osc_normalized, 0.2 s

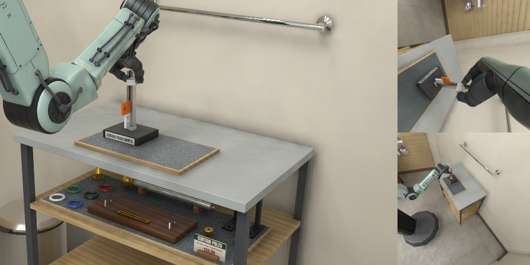R 598 371 197, 61 25 -75, -43 90 -5, 9, tips 19 38 148, 22 78 150, 8 54 76, -14 52 67. Camera -107 -873 551, 56 76 -33, 81 -58 5

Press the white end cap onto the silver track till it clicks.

[-0.003, 0.152, 0.159, -0.021, -0.066, -0.053, 1.00, -0.010, -0.057, 0.021, -0.011, 0.049, 0.022, 0.000, 0.005, -0.006, 0.000, 0.000, 0.000]
